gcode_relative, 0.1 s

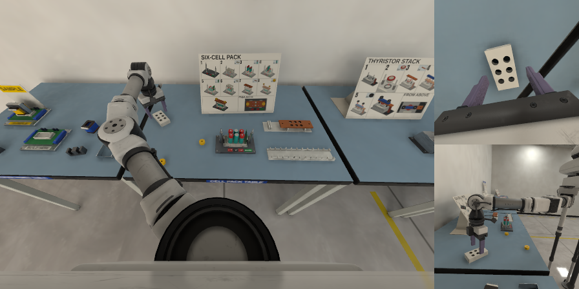R 858 317 877, 0 1 -100, -65 76 1, 76. Base. Head 0 53. Camera 244 0 1410, 60 0 -80, 0 -100 0

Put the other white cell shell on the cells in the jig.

G91 G1 X0.9 Y-1.3 Z-7.4
